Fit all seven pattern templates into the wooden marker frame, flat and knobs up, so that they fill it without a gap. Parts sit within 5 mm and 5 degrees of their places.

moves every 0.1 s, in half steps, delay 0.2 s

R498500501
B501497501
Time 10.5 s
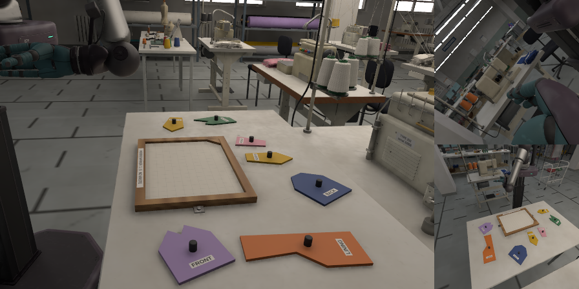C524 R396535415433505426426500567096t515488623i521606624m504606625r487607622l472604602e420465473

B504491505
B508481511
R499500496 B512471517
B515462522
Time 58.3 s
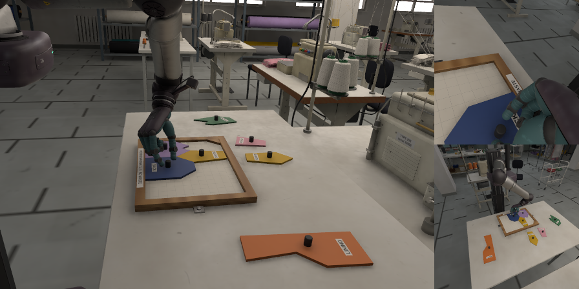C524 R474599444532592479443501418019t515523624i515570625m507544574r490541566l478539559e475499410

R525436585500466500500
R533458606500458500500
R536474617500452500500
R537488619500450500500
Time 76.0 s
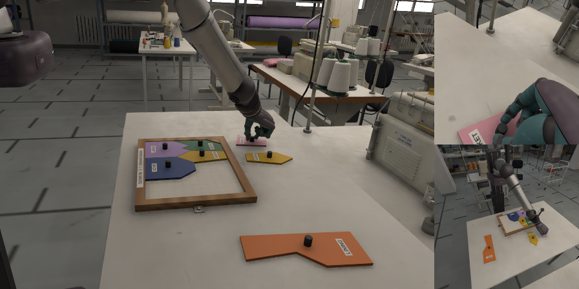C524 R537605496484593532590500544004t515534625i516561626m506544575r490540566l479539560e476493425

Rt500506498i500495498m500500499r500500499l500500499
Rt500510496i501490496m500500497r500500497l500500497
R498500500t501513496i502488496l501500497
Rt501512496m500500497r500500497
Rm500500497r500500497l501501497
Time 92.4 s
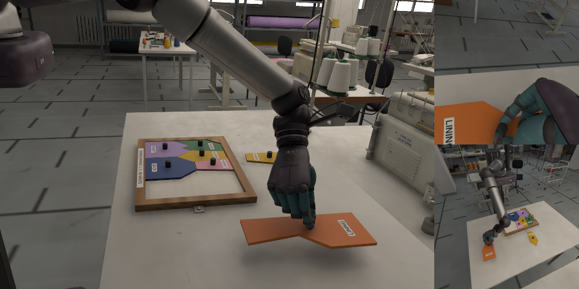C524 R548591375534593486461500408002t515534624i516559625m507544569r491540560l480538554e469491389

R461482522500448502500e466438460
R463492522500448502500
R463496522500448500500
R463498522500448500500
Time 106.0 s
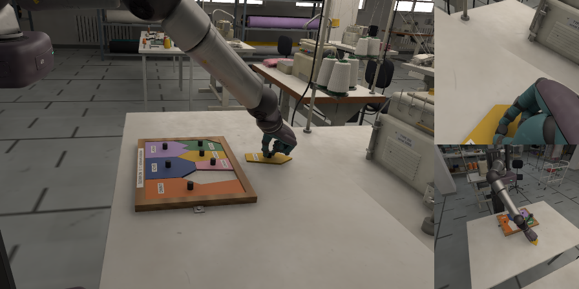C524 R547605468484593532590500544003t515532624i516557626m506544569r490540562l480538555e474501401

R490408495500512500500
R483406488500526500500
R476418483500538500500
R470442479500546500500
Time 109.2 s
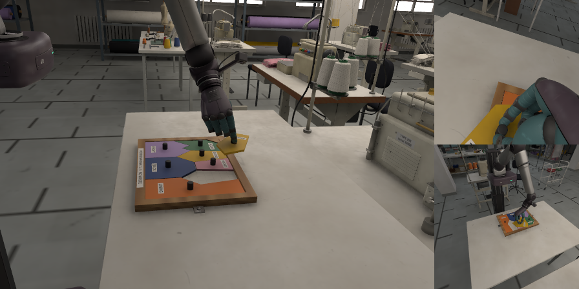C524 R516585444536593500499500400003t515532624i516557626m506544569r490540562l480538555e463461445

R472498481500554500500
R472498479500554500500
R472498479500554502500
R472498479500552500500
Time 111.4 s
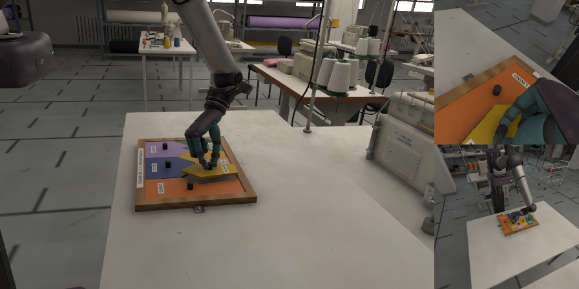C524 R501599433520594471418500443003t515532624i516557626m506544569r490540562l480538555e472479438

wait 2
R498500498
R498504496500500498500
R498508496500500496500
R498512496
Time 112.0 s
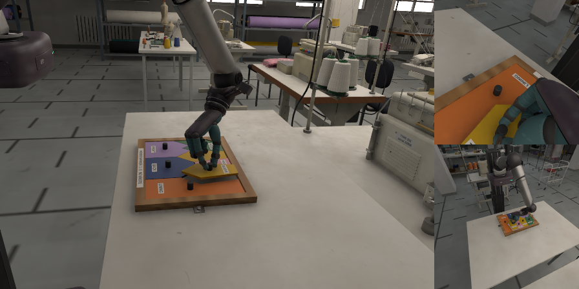C524 R501599433521593471418500443003t515532624i516557626m506544569r490540562l480538555e472479438

R498512498
R498512498
R498512498
R498510498
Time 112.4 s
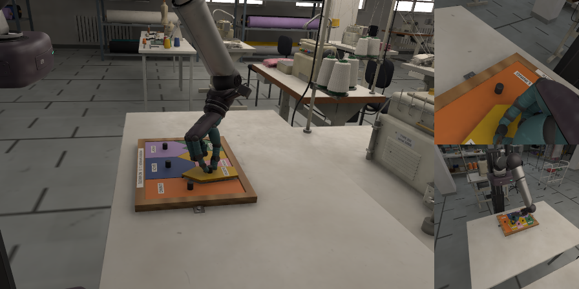C524 R501601433522593471418501443003t515532624i516557626m506544569r490540562l480538555e472481438

R498508498
R498506498
hold
R498502500
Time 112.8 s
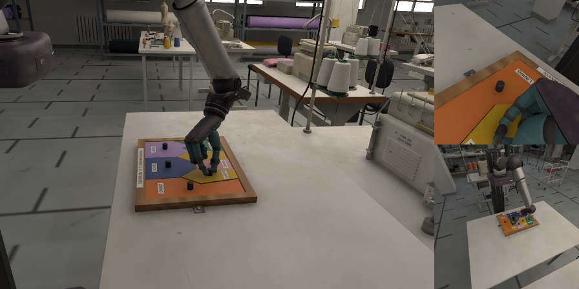C524 R501603433522593471418501443003t515532624i516557626m506544569r490540562l480538555e473482438

R498502500
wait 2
Rt501508498i502492497l500499500
Rt500502499i500498499l500499500
Rt500499500i500501500l500501500
R498500498t500497500i499503500l500501500
Rt500495500i499506500
Rt500493500i499510500m500500502r500500502l500500502
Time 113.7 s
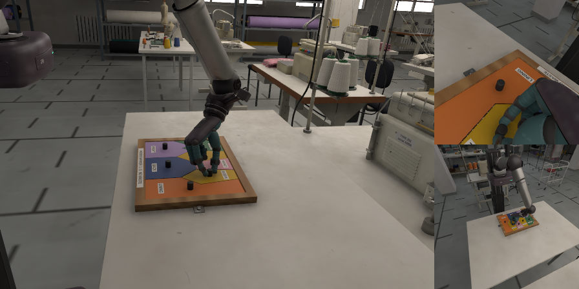C524 R501603433522593471418501443005t515531624i516558626m506544569r490540562l479538555e473482438

Rt499497500i499508500m500499503l500500503
Rt500501500m500499504r500500502
Rt500502500r500500502l500501503
Ri500500499m500500502r500500502l501500501
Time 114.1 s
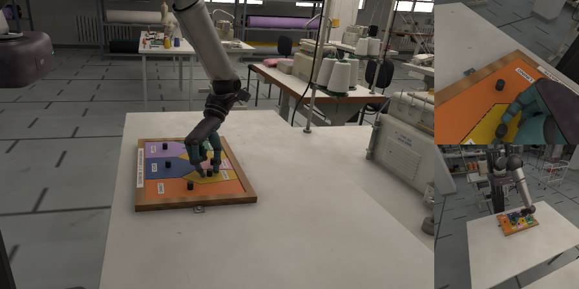C524 R501603433522593471418501443015t515525624i515566626m506544571r490540563l479538557e473482438

Ri500499500r500500502l500500501
Rl500500501
Rm500500501
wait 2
R498482498t500493500i500507500e496484504
R496462498t500487500i500513500
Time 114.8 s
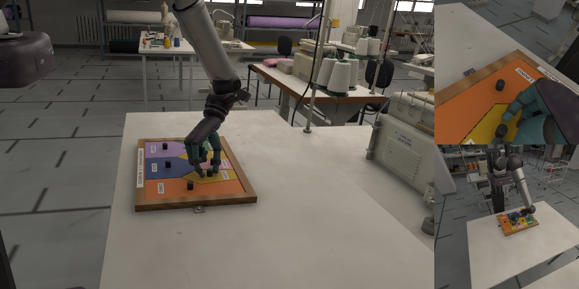C524 R501603433522593471418501443013t515527624i515566626m506543574r490540566l478539560e473482438

R488434499
R480414498t500493500
R464396494
R447386492
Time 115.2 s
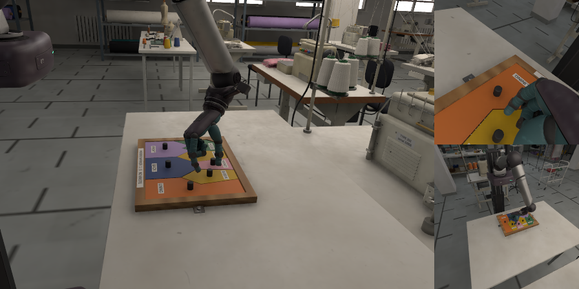C524 R500595433522593471418501442031t515515624i515579626m506543574r490540566l478539560e471475438

R426384492
R411388490
R405404490
R411422490e441412492
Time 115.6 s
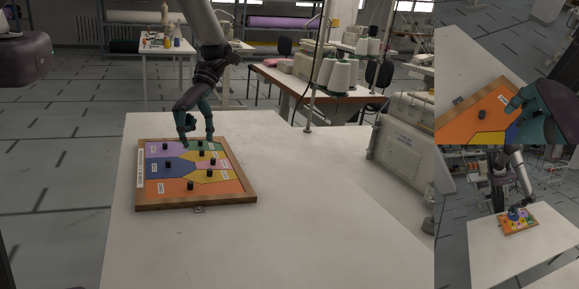C524 R491577432522593471418502442032t515514624i515579626m506543574r490540566l478539560e463457434

R428444492
R448464494
R468480495
hold
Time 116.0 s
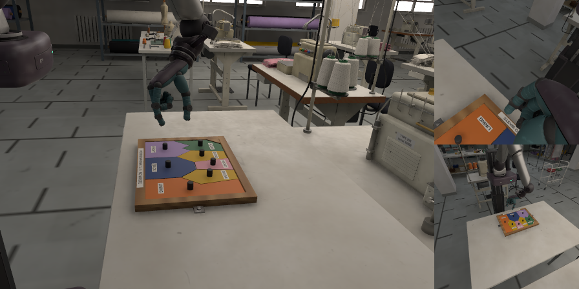C524 R478567431522593471418502442032t515514624i515579626m506543574r490540566l478539560e455445433

hold
hold
R498498498
hold
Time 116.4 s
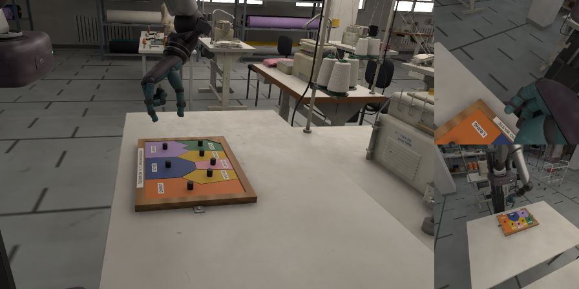C524 R476566431522593471418501443032t515514624i515579626m506543574r490540566l478539560e454443433

hold
hold
hold
hold
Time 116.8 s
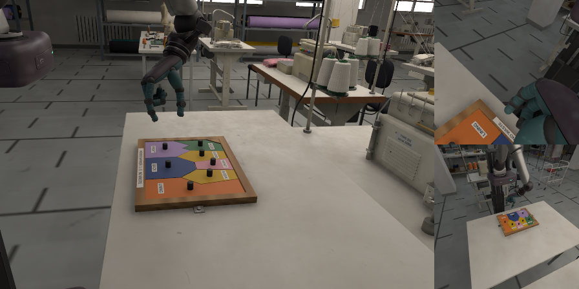C524 R476566430522593471418501443032t515514624i515579626m506543574r490540566l478539560e454443433

hold
hold
hold
hold
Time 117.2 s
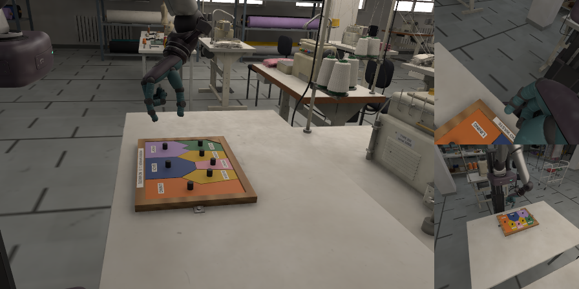C524 R476566430522593471418501443032t515514624i515579626m506543574r490540566l478539560e454443433

done
